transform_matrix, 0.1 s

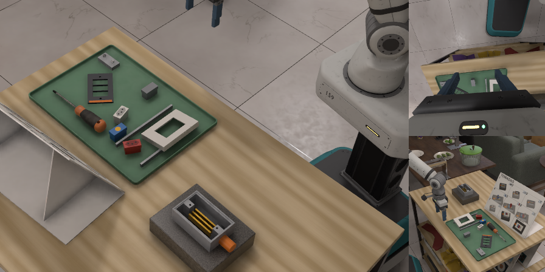R 390 -336 227, -1 0 -100, -13 99 0, 83. Camera 1292 722 1320, -44 -49 -75, -79 61 6
matrix: -0.992 -0.128 -0.008 0.390 -0.128 0.992 0.003 -0.336 0.008 0.004 -1.000 0.227; gripper: 0.083

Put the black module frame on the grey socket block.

matrix: -0.949 -0.315 -0.001 0.445 -0.315 0.949 -0.002 -0.359 0.001 -0.001 -1.000 0.208; gripper: 0.082
